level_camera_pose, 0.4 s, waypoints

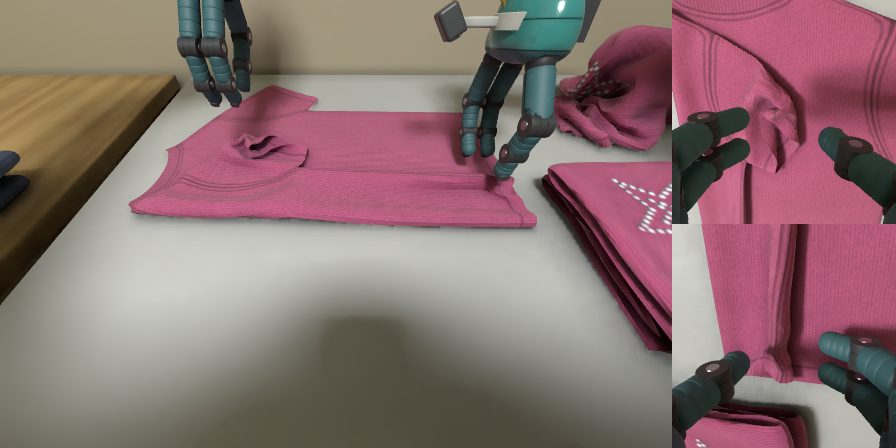R 170 179 261, 0 97 -25, 1 25 97, 45, tips 0 -31 145, 12 31 146, -12 31 147. L -122 141 344, 0 98 -19, 8 19 98, 45, tips 0 32 145, 12 -31 147, -12 -31 147. Base. Head 0 49. Camera 227, 0 75 66, 100 0 0
R542545315500597475501525597045t500500500i500500500m500500500 L470535336500598481508519598045t500500500i500500500m500500500 B500500500 E500500

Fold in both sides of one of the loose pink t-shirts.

R542538322500598482501518598045m500501500 L469530345496599486549514586046i500499500 E501500
